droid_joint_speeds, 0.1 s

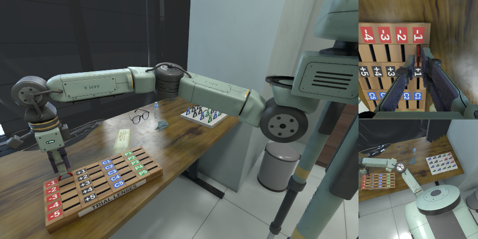R joints -7 102 -99 59 -75 89 -7, 760 386 76, 0 0 -100, 95 -32 0, 12. Torso joints 579. Base. Camera 237 523 451, 49 -75 -44, -83 -55 2

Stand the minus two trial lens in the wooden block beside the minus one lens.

[0.00, 0.00, 0.00, 0.00, 0.00, 0.00, 0.00, 0.85, 0.000, 0.000, 0.000, 0.00]
